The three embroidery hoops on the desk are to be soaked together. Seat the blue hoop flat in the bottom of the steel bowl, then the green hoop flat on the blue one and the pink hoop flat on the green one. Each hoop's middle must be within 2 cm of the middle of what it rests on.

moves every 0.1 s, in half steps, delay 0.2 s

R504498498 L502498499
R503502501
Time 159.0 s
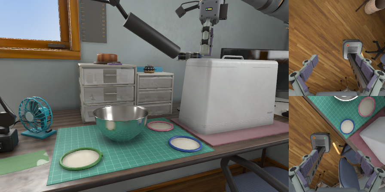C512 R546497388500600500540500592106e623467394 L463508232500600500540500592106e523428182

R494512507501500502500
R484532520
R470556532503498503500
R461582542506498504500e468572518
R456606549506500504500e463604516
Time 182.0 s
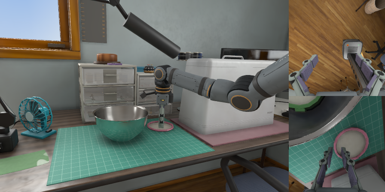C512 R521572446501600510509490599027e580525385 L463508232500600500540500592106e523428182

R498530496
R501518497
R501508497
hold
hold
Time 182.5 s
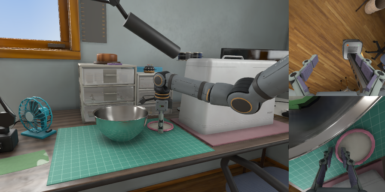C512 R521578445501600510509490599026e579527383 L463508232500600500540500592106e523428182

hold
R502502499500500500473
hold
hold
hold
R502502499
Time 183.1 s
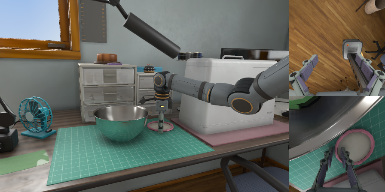C512 R521578445501599510509489599020e579527383 L463508232500600500540500592106e523428182

hold
hold
hold
hold
hold
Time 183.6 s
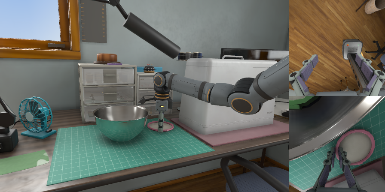C512 R521578445501599510509490599010e579527383 L463508232500600500540500592106e523428182

R506474500501498502500
R509442501503492501500
R513402501507484501500
R516380497509478501500
R512368493510472502500
R501370487510466502500
R476390473506460500500
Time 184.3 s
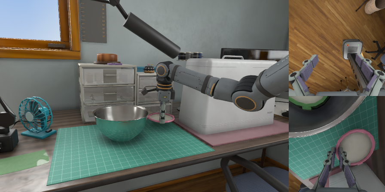C512 R522565445499599514501486599010e584524386 L463508233500600500540500592106e523428182

R451414462504458498500
R424446449499456498500
R411470442499456498500
R402490437497456497500
R402500433497456497500
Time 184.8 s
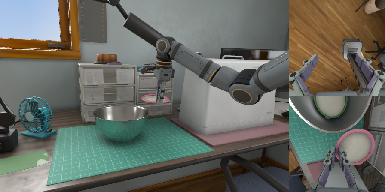C512 R516543439494598517472482594010e580520388 L463508232500600500540500592106e523428182

R407510429494456496500
R417516427494458496500
R438520435494466496500
R459518450495476498500
R481512471497486499500
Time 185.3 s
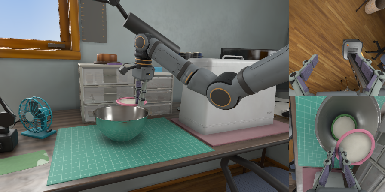C512 R494543425493599510442487580010e559522378 L463508232500600500540500592106e523428182

hold
hold
R502498499
hold
R502502499
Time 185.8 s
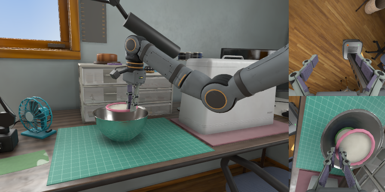C512 R489546418493599507432490573010e555523374 L463508232500600500540500592106e523428182

R502520499
R502544499
R500564500
R501574502
R500570500
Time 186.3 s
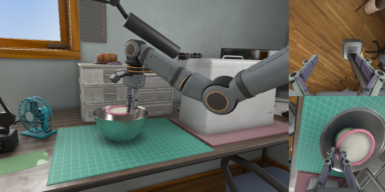C512 R488551418493600507433490573010e556524373 L463508232500600500540500592106e523428182

R502560499
R504544498
R504530498
R502516499
hold
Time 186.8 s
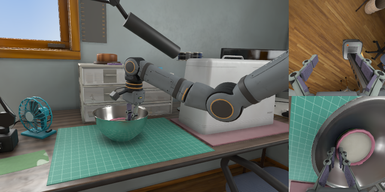C512 R488566418493600507433490573010e558529371 L463508232500600500540500592106e523428182

hold
hold
R502496499500500500510
R502496499500500500507
hold
hold
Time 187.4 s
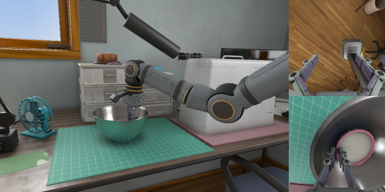C512 R488567418493599507433490573011e558529371 L463508232500600500540500592106e523428182

R502494499
R503472501
R504444505501500502500
R512412512500500506500
R521396519501500508540
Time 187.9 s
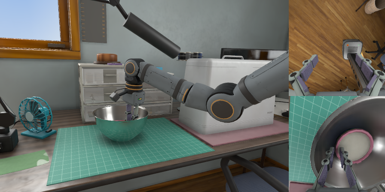C512 R488564418493599508433490573017e558529371 L463508232500600500540500592106e523428182

R546400515503500512540
R570418507503500512540
R597446489502500510540
R612466472500500504540
R615478458499500498540
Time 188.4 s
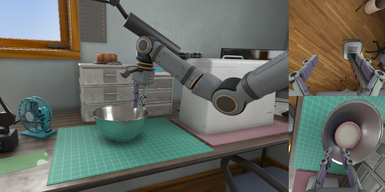C512 R497545421485598510434483573030e565526378 L463508232500600500540500592106e523428182

R608480452498500494540
R588482456497500493540
R567484463496500491529
R538490477
hold
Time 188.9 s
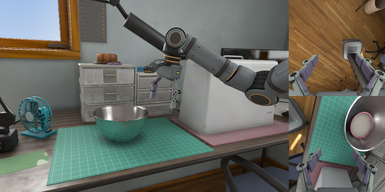C512 R519539413486598511434483573097e595521389 L463508232500600500540500592106e523428182

hold
hold
hold
hold
R504498498
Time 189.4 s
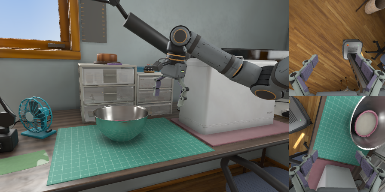C512 R522539411489599510434485573106e601517391 L463508232500600500540500592106e523428182

hold
hold
hold
hold
hold
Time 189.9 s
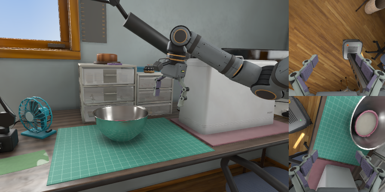C512 R522539411489599510434485573106e601517391 L463508232500600500540500592106e523428182

hold
hold
hold
hold
hold
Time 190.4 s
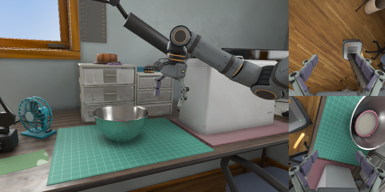C512 R522539411489599510434485573106e601517391 L463508232500600500540500592106e523428182

done
